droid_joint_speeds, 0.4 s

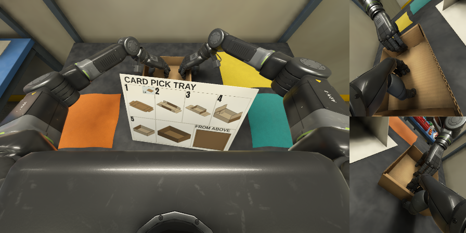R joints 70 27 -83 66 107 -60 -64, 522 -75 29, 0 0 -100, -3 100 0, 22, tips 16 31 122, 21 69 125, 3 68 124, -12 66 121, -27 69 110. L joints 62 29 -72 72 91 -56 -47, 529 82 17, 1 0 -100, -22 97 0, 51, tips 15 -13 124, 22 -80 125, 4 -79 125, -12 -80 122, -28 -82 109. Torso joints 326. Base. Head 0 66. Camera 58 -1 573, 39 0 -92, 0 -100 0

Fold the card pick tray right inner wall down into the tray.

[-0.01, -0.01, 0.00, -0.02, 0.00, 0.00, -0.01, 0.77, -0.001, -0.004, 0.000, 0.000, 0.007, 0.000, 0.000, 0.008, 0.000, 0.000, 0.008, 0.000, 0.000, 0.004, 0.000, 0.00, 0.00, 0.00, 0.00, 0.00, 0.00, 0.00, 0.62, 0.000, -0.003, 0.002, 0.000, 0.000, 0.000, 0.000, 0.000, 0.000, 0.000, 0.000, 0.000, 0.000, 0.000, 0.000, 0.000, 0.000, 0.000, 0.000, 0.00, 0.00]
